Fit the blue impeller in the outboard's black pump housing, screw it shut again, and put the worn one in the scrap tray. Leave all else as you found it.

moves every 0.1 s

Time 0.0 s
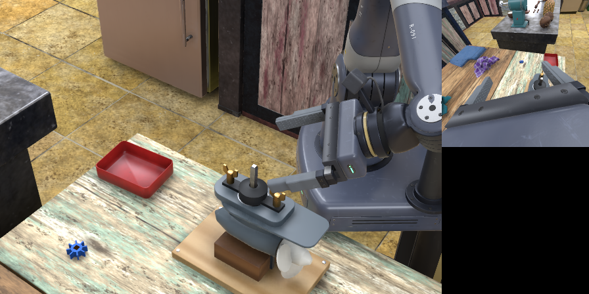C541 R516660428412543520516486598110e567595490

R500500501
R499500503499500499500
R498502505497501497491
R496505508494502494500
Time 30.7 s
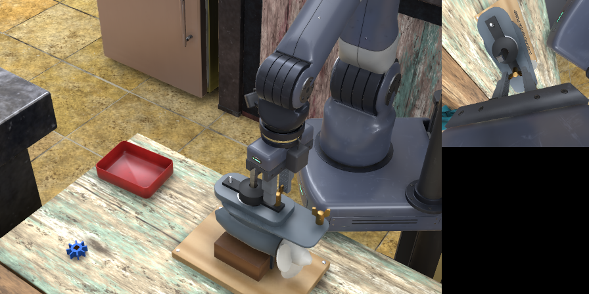C541 R520697444500600500564500577029e561594502

R500497501500486500500
R500496501
R500495501500500500500
R500496501
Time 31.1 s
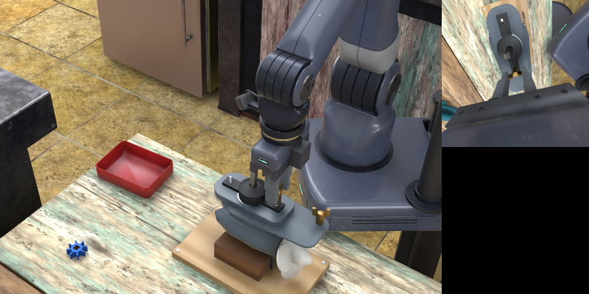C541 R520696444500600500554500584029e562594502

hold
hold
R500493501500505500500
R501487499500510500500
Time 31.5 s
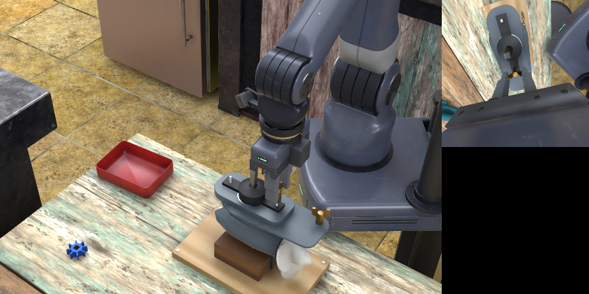C541 R520695444500600500555500584029e562594503

R508485488500514500500
R514489477501518500500
R514507477501519500500
R510524484500519499500
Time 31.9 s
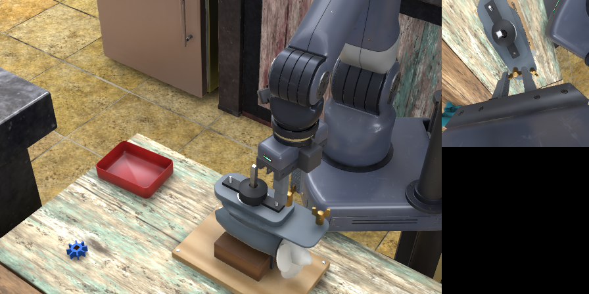C541 R524690437500600501573500569029e561594500

R505529493500519499500
R501524499500519500500
R500515501500516501500
R500506501500512501500
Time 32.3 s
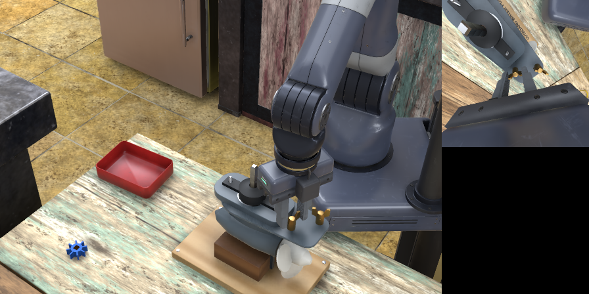C541 R525702434501600501590499544029e558595493

R500501501499507500500
hold
R500499501500500500500
hold
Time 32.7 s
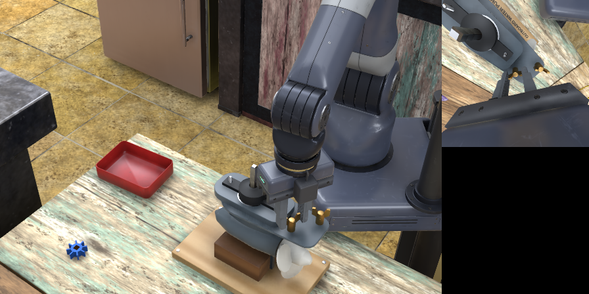C541 R525703434501600501593499538029e558595493

R500500501
hold
R500501501500500500513
hold
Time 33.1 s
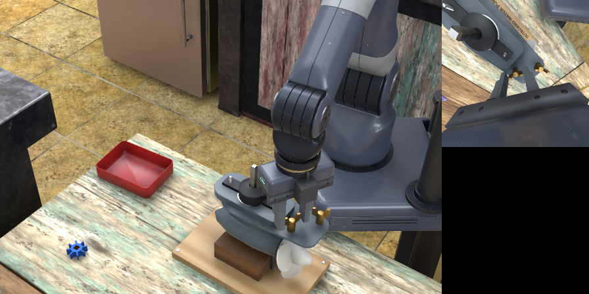C541 R525703434500600501592499538039e558595493

hold
hold
R500498501
R500493501500505500500
R500488501500509500500
